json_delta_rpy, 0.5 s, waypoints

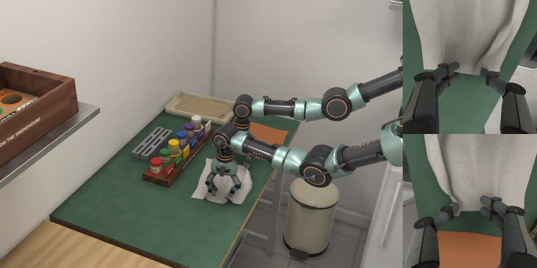R 635 -86 39, 1 4 -100, 98 18 2, 38, tips 0 -28 146, 12 27 147, -12 27 146. L 618 107 40, 2 -4 -100, -98 -18 -1, 37, tips 0 28 146, 12 -27 147, -12 -27 147. Base. Camera 158 1326 1106, 34 -77 -54, -91 -42 2

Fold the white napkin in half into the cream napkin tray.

{"right": {"position": {"x": 1.8, "y": -0.3, "z": -1.1}, "rotation": {"roll": 0.0, "pitch": 0.2, "yaw": 0.0}, "thumb": {"thumb_x": 0.0, "thumb_y": 0.1, "thumb_z": 0.1}, "index": {"index_x": 0.0, "index_y": -0.1, "index_z": 0.1}, "middle": {"middle_x": 0.0, "middle_y": 0.6, "middle_z": 0.1}}, "left": {"position": {"x": -19.1, "y": -0.1, "z": -1.4}, "rotation": {"roll": 0.1, "pitch": 0.1, "yaw": 0.0}, "thumb": {"thumb_x": 0.0, "thumb_y": 0.4, "thumb_z": -0.2}, "index": {"index_x": 0.0, "index_y": -0.4, "index_z": 0.1}, "middle": {"middle_x": 0.0, "middle_y": 0.1, "middle_z": -0.1}}, "base": {"forward": 21.5, "left": 0.0, "turn_left": 0.0}}
